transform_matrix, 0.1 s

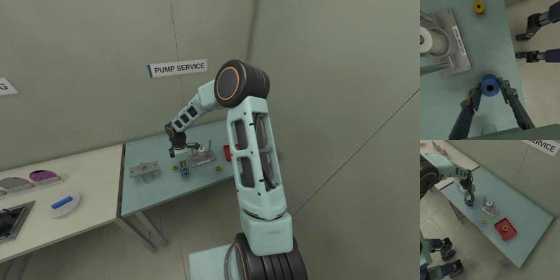R 487 171 65, 0 0 -100, -98 -19 0, 44. Base. Camera 2 120 691, 74 -14 -66, -19 -98 0
matrix: 0.190 -0.982 -0.002 0.487 -0.982 -0.190 -0.003 0.171 0.002 0.002 -1.000 0.065; gripper: 0.044
base: 0.000 0.000 0.000

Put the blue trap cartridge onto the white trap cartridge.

matrix: 0.191 -0.982 -0.002 0.493 -0.982 -0.191 -0.002 0.166 0.002 0.002 -1.000 0.110; gripper: 0.039
